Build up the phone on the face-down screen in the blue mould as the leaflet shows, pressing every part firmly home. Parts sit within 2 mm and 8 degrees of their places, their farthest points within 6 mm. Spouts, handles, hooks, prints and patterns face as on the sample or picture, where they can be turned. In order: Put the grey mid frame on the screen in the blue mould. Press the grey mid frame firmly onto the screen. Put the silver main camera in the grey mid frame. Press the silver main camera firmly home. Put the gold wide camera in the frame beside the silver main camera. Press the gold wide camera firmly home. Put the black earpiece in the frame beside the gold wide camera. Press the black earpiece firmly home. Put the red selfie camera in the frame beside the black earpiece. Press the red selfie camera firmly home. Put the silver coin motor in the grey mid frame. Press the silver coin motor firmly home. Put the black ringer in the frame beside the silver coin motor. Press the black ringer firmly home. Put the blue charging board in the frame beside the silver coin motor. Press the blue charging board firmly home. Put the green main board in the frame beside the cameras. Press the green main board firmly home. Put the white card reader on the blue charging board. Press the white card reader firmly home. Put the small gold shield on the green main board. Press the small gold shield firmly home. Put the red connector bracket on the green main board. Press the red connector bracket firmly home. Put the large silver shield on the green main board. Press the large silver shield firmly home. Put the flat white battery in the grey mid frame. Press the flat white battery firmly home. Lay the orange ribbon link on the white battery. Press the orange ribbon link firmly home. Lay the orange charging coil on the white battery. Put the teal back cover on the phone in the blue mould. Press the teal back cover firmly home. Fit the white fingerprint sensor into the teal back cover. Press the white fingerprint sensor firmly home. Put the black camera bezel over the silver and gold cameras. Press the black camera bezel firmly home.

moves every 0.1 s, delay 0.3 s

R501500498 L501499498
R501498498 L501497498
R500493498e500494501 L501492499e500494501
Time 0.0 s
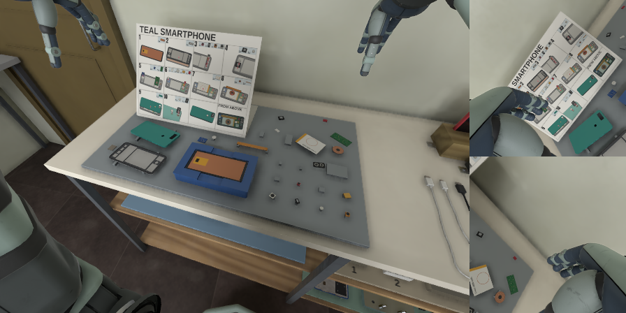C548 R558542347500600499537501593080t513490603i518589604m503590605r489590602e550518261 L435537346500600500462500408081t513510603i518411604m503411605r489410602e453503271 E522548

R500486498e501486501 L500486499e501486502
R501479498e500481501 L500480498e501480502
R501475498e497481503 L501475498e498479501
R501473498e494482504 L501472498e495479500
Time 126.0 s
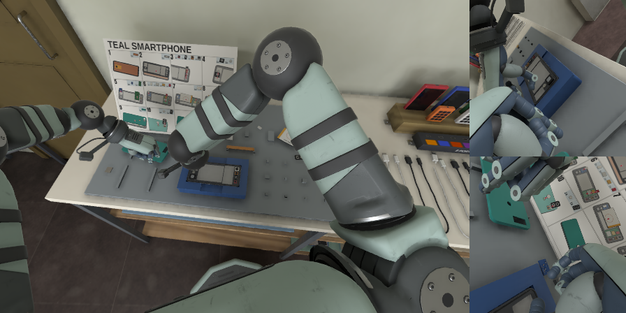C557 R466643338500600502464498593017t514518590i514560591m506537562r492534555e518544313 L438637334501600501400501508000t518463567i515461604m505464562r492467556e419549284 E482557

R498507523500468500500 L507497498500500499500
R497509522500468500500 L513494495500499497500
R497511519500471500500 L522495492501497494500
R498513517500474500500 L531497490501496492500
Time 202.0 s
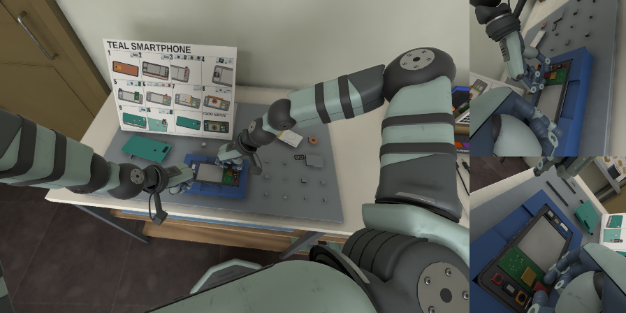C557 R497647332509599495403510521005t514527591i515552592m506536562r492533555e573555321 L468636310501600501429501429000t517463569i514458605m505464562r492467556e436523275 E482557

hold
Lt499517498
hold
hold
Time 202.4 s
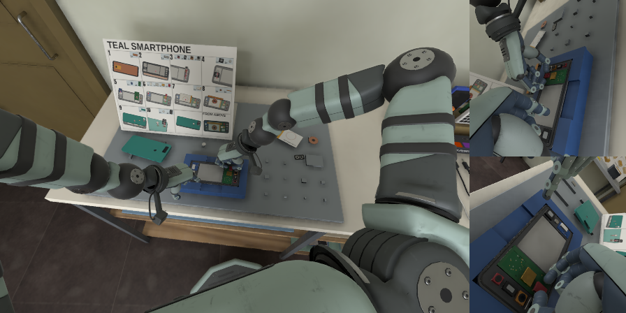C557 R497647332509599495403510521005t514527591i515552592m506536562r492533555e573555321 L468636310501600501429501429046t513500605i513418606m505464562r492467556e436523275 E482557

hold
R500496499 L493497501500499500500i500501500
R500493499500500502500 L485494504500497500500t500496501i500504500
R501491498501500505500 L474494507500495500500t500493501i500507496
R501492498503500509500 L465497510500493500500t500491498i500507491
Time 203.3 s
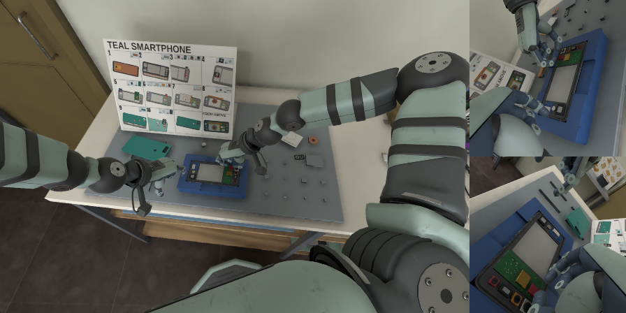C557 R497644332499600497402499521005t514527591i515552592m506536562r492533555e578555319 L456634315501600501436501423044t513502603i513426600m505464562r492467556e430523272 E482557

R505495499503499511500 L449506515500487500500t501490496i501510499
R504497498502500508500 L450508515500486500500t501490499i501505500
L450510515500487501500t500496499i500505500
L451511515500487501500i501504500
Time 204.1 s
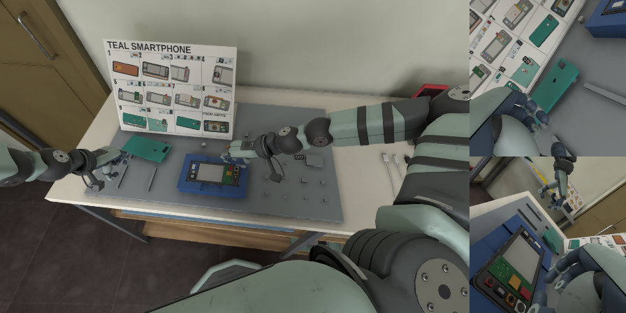C557 R499640332473596505406472520005t514527591i515552592m506536562r492533555e594564311 L413641329501600500469500405017t514482590i514442592m505464562r492467556e411533271 E482557

L477520506500493500500t500498500i500504499m500500499r500499498
L488517503500496500500i500501500m500499500r500500499
L495510501
Lt500499500i500498500m500500501
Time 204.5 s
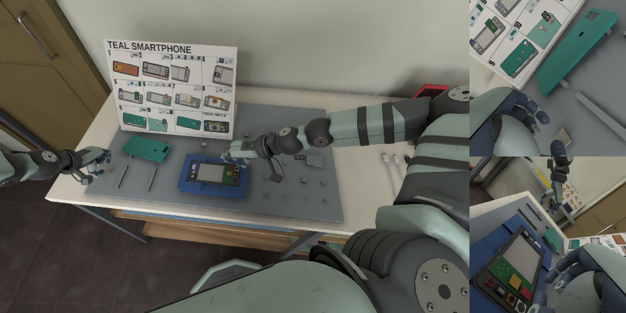C557 R499640332473596505406472520005t514527591i515552592m506536562r492533555e595564311 L396649335501600500483500402014t514480590i514443592m505464562r492467556e404543273 E482557

Li500499500
L501499499
hold
hold
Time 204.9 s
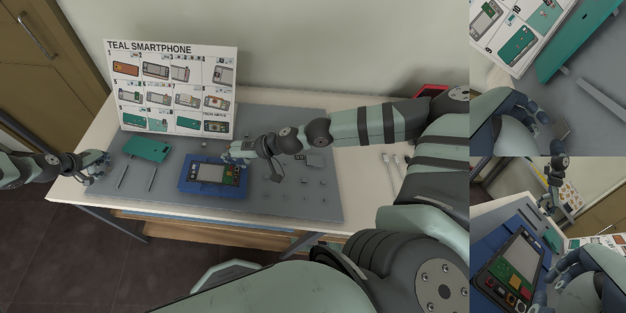C557 R499640332473596505406472520005t514527591i515552592m506536562r492533555e595564311 L394653336501600500485500401013t514479590i514443591m505463562r492467555e402548274 E482557

hold
L501499500
hold
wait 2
Rt503502501i500503501m499500501
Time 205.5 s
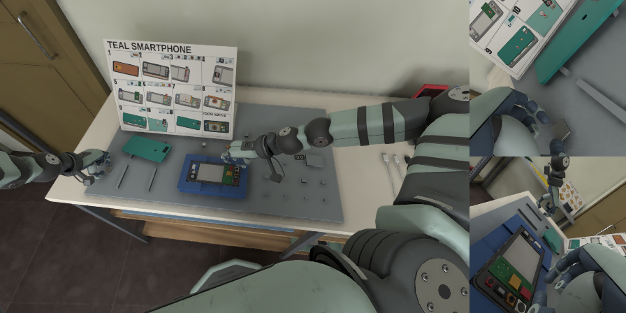C557 R499640332473596505406472520005t514527591i515552592m506536562r492533555e595564311 L395653336501600500485500401012t514478590i514443592m505464563r492467555e403548274 E482557

Rt520511501i498514507m499500512r500500506
Rt535525495i501544505m497524539r498506527
Rt536538484i503557493m498568537r496540545
Rt519544474i508548483m499585511r491581524
Rt500538474i507522488m501564488r494579499
Ri505508493r500548482
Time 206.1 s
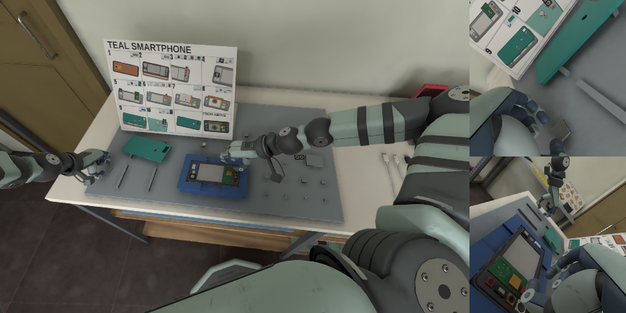C557 R499640332473596505406472520005t534536592i513571600m504538580r493533565e595564311 L395653336501600500485500401012t514478590i514443592m505464563r492467555e403548274 E482557

Rt494509494i501499501
Rt497496503i495482514m500483510r501497502
Rt494482510i493454523m499442512r502464516
Rt485470510i494434517m501419485r505427502
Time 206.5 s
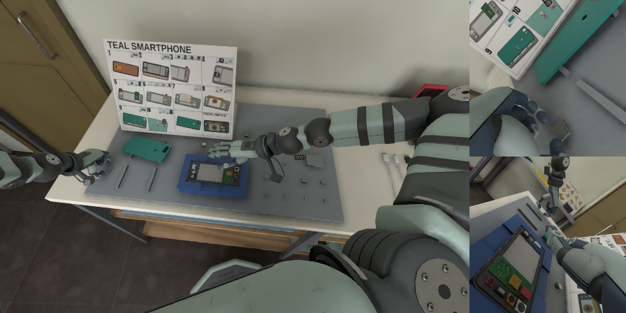C557 R499640332473596505406472520024t553583564i521617586m504622592r484616588e595564311 L395653336501600500485500401012t514478590i514443592m505464563r492467555e403548274 E482557

Rt475463502i497446506m502437462r506427470
Rt477471495m502471465r505455456
Rt484481496m501494484r502487468
Rt493491498i501496499m500498494
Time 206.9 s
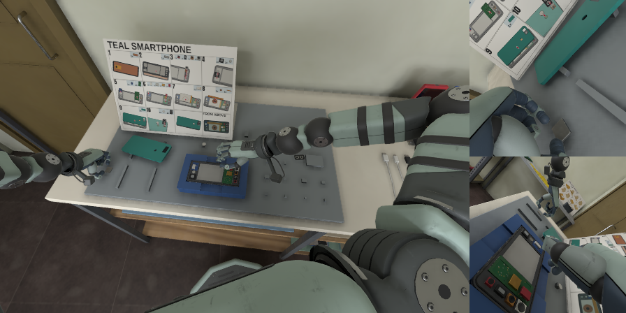C557 R499640332473596505406472520000t543569573i514575608m503565601r487579601e595564311 L395653336501600500485500401012t514478590i514443592m505464563r492467555e403548274 E482557

Rt497497498m500500495
R500502499t497498498i500498499
R500508500501499500500i500497499
R500511500501498500500
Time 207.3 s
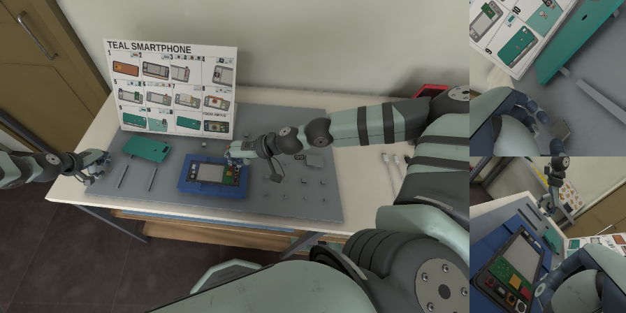C557 R499640332473596505406472520000t520540569i514545606m505536566r492534557e595564311 L394653336501600500485500401012t514478590i514443592m505464563r492467555e403548274 E482557

R501510499t500499500i501497499
R501509499i500499500 L501501499501500500500
R502509498i500501500e498507502 L503503500
R502511498i500501500e498509502 L504504500501501501500
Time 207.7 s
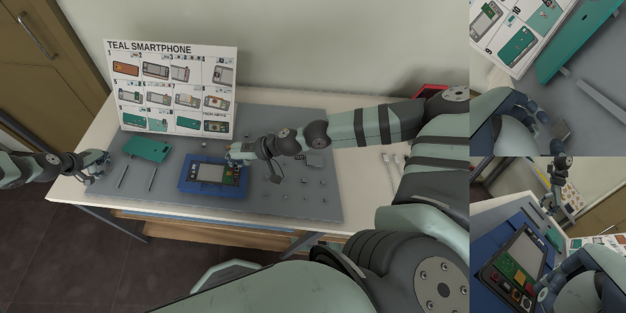C557 R499643332472596505406472518000t517538568i514541605m505537562r492534556e594566312 L394653336501600500485500401012t514478590i514443592m505464563r492467555e403548274 E482557

R502513499i500501500 L502504501
R502514499i500500501 L500504500500500500500
R503516498i499500500 L500503500
R503517498i500502501 L500502501
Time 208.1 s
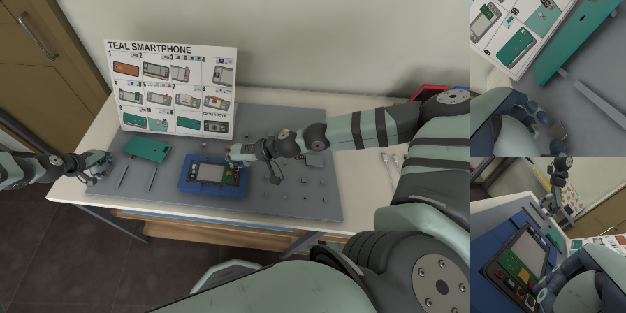C557 R498645333471596506406470518000t518537568i515540604m505537562r492534556e594568313 L395654337500600501484501401012t514478590i514443592m505464563r492467555e403549275 E482557

Ri500502501
hold
Ri499503501 L500500500
hold
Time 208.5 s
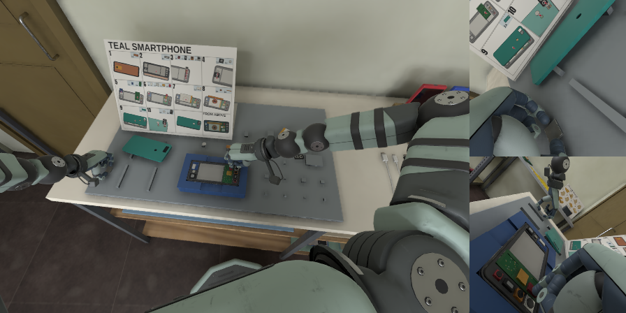C557 R498644333470595506406469517000t518537568i515538604m505537562r492534556e593568313 L395656337500600501484501401012t514478590i514443592m505464563r492467555e403551277 E482557

Ri499504501
hold
L499500501
Ri499503501
hold
L500500501
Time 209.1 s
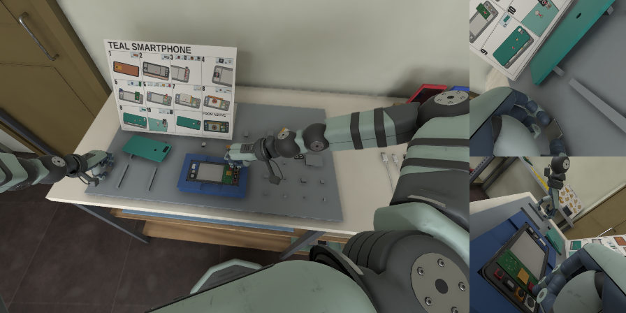C557 R498645333470595506406469517000t518537568i515538604m505537562r492534556e593568313 L395656337500600501484501401012t514478590i514443592m505464563r492467555e402551277 E482557

Ri499504501
R504516498 Lt500498500i500502500
R503512498 Lt500495500i500505500
R503506498
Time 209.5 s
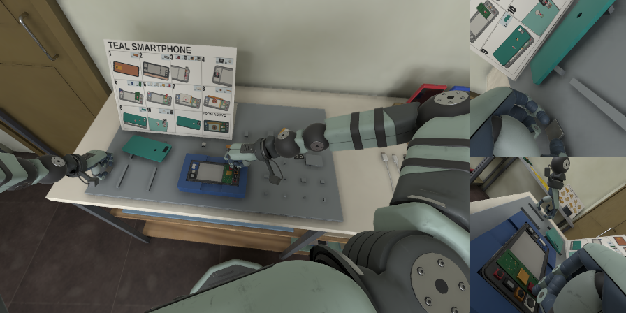C557 R498645333470595506406469517000t518537568i515538604m505537562r492534556e593568313 L395656338500600501484501401012t514478590i514443592m505464563r492467555e402551277 E482557

R502501498i499504501 Li501505500
R501496499i499504501 Lt500500499i500502499
R501492499i499504501 Lt501498498i501504498m500500498r500499498
R501489500i499503501 Lt501497498m500500497r500500497
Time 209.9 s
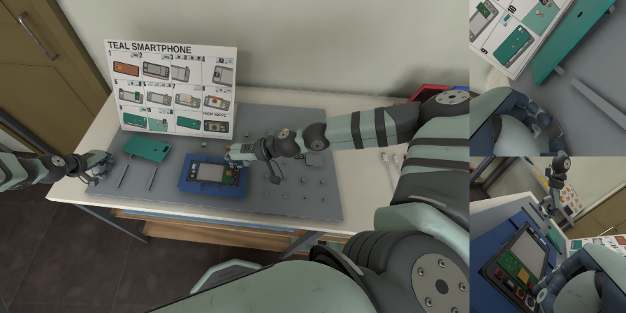C557 R498644333471596505406471518000t518537568i515539604m505537562r492534556e594568313 L395656338500600501484501401008t514476591i515446592m505464563r492467555e403551276 E482557

R501490503i500501500 Lt501496499
R501494506 Li500504499m500500497r500500498
R501497505i500499500 Li500504498r500500498
Ri500498500 Lt500496498m500500497r500500498
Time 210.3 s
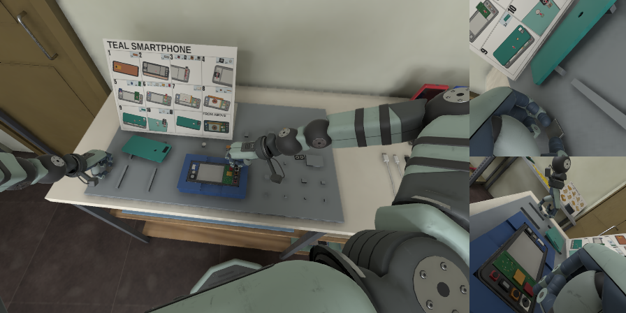C557 R499642332472596505406472518000t518537568i514540605m505537562r492534556e594566311 L395655337500600501484501401008t514476590i515447592m505464561r492466553e403550275 E482557

hold
Ri500499500 Lm500500497r500499498
hold
hold
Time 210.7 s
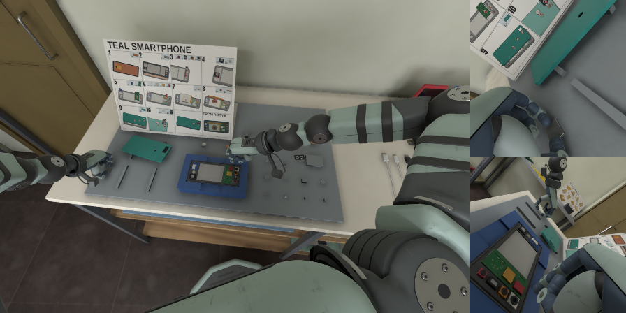C557 R499640334472596505406472518000t518537568i514541605m505537562r492534556e594565311 L395655337500600501484501401008t514476591i515447592m505464558r492466551e403550275 E482557

hold
hold
R500501499 L501500498m500499499r500499499
hold
hold
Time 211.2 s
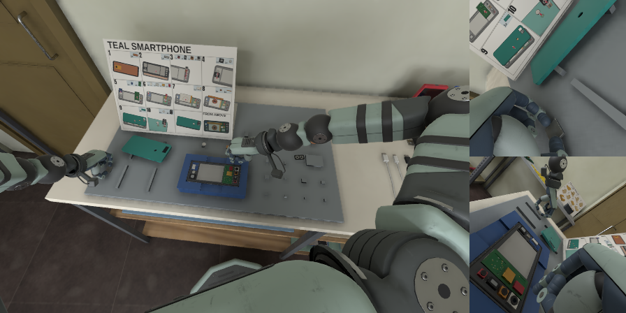C557 R499640334472596505406472518000t518537568i515540604m505537562r492534556e594565311 L395656337500600501484501401008t514476590i515447592m505464555r492465549e403550275 E482557

hold
R505493497500500499500 L500496499
R511487494500500497500 L501491498500501500500
R522485490499499495500 L507486497501504500500
R533487487498498492500 L516484496500507500500
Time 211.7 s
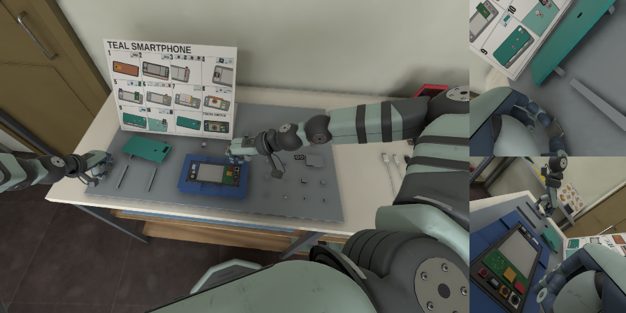C557 R499641334472596505406472518000t518537568i515540604m505537562r492534556e594565311 L395656337500600501484501401009t514476590i515447591m505463554r492464548e403550275 E482557

R541491484498498490500 L528484496500511500500
R546495483498498488500 L539486496500514500500
R544499483498498489500 L545489494500517500500
R538502485498498490500 L547491493500519500500
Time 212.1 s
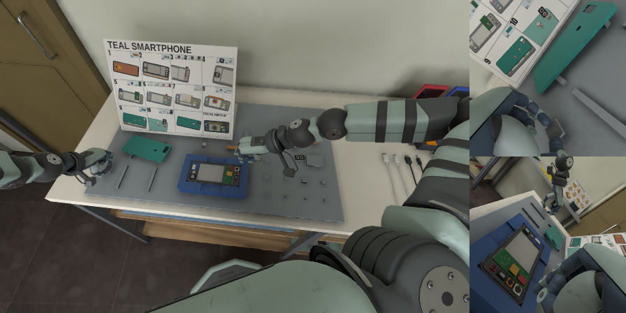C557 R509635331480598504404479517000t518537568i515540604m505537562r492534556e602561304 L399651336501600501479501402009t514476590i515447591m505463554r492464548e404546274 E482557

R528506489498499493500 L545493493500520500500
R517507493499499495500 L543494494500520500500
R508504496 L542495494500520500500
R502501498 L541496494500519500500
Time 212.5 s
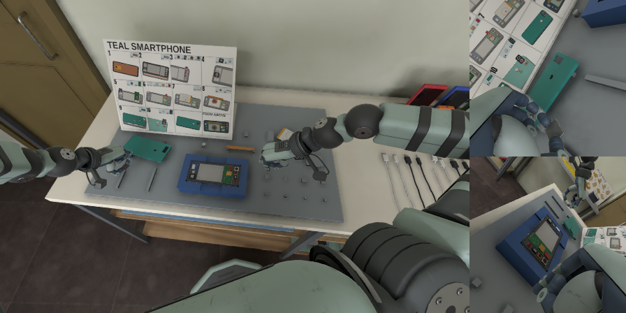C557 R527635324495600501401495515000t518537568i515540604m505537562r492534556e611564292 L416646334500600501456501410009t514476590i515447591m505463554r492464548e410540276 E482557

R500500499 L541497494500519499500
L540497494500519499500
L540498493500519500500
L541498493500520500500
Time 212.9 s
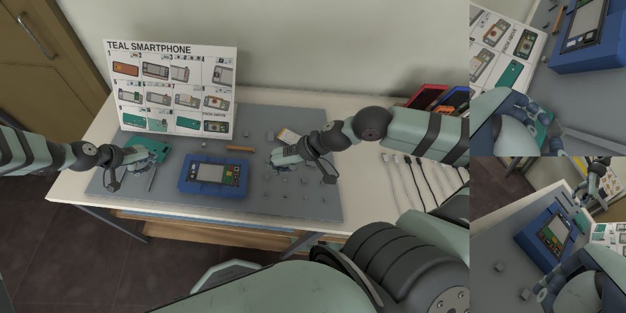C557 R532637323499600500401499514000t518537568i515540604m505537562r492534556e613566289 L435644331500600501432501427009t514476590i515447591m505463554r492464548e418537279 E482557

L541498494500520500500
L541499494500520499500
L542499493500519499500
L543500493500519500500
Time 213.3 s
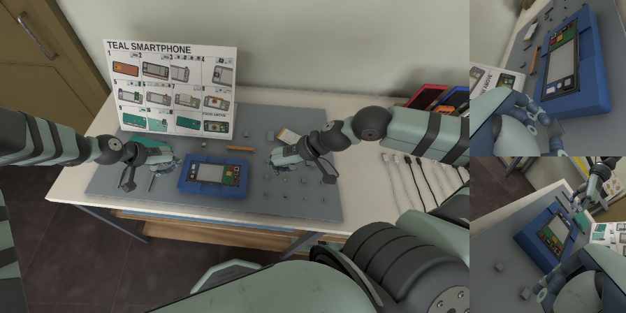C557 R532637323499600500401499514000t518537568i515540604m505537562r492534556e613566289 L453643329501600501413501450009t514476590i515447591m505463554r492464548e427537282 E482557

L545500493501520500500
L547501493501519500500
L545503493500517500500e518511507
L540505494500515500500e508514507
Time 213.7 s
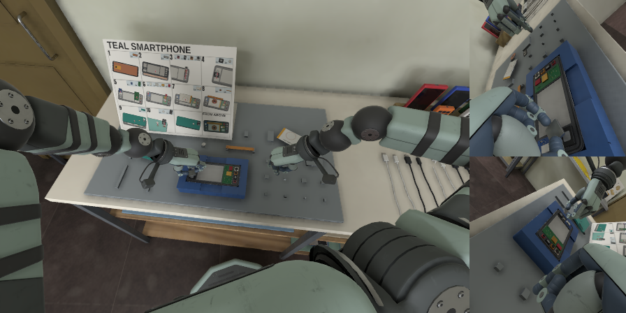C557 R532637323499600500401499514000t518537568i515540604m505537562r492534556e613566289 L471643326501600501403501477009t514476590i515447591m505463554r492464548e437538286 E482557

L530506495500511499500e503514506
L519506496500507500500e502512505
L509503498
L502500499501501500500
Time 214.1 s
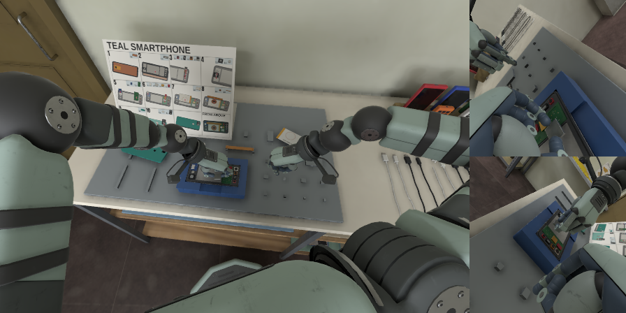C557 R531637323499600500401499514000t518537568i515540604m505537562r492534556e613566289 L490644323501600501400501503009t514476590i515447591m505463554r492464548e445543288 E482557

L500500498
hold
hold
hold
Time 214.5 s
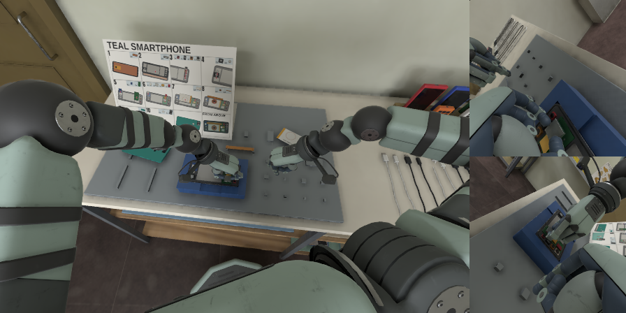C557 R531637323499600500401499514000t518537568i515540604m505537562r492534556e613566289 L496646323501600501401501510009t514476590i515447591m505463554r492464548e446545289 E482557

L498499499
hold
L498499499
hold
hold
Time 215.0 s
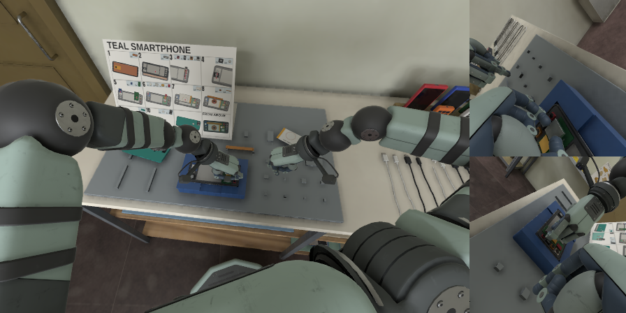C557 R531637323499600500401499514000t518537568i515540604m505537562r492534556e613566289 L496646323501600501400501510009t514476590i515447591m505463554r492464548e446545289 E482557

hold
L500500499497502500500
L500500499494503500500
L500500499495502500500
hold
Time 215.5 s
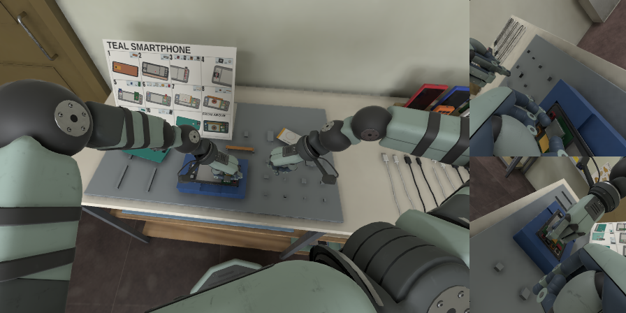C557 R531637323499600500401499514000t518537568i515540604m505537562r492534556e613566289 L496646323501600501400501510009t514476590i515447591m505463554r492464548e446545289 E482557

hold
L499500498
L499501499
L499502499
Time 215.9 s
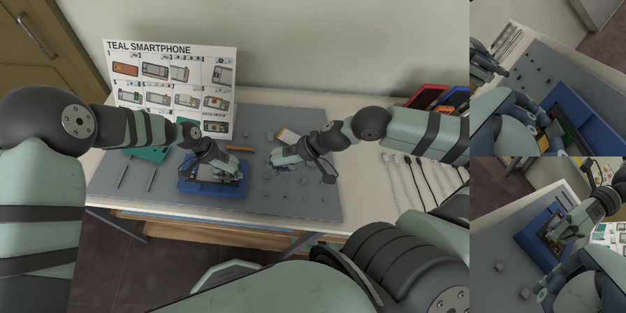C557 R531637323499600500401499514000t518537568i515540604m505537562r492534556e613566289 L496646323501600495401502513009t514476590i515447591m505463554r492464548e446548290 E482557

hold
hold
hold
Lt500498499i501502499
